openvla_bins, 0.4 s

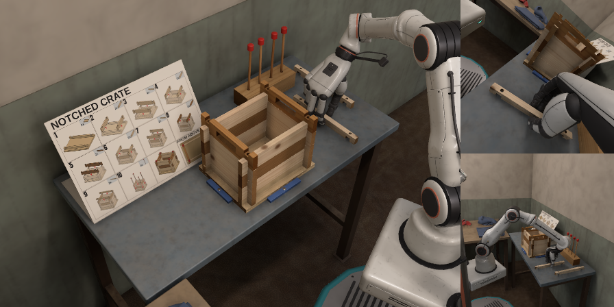R 305 -123 1646, 1 70 72, -77 47 -44, 24, tips 21 43 176, 33 89 178, 8 89 178, -14 57 94, -30 55 84. Base. Camera 1925, 0 -69 -72

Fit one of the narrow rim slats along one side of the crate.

127 130 130 128 128 128 19 128 131 128 128 123 128 128 123 128 128 128 128 128 128 128 128 128 128
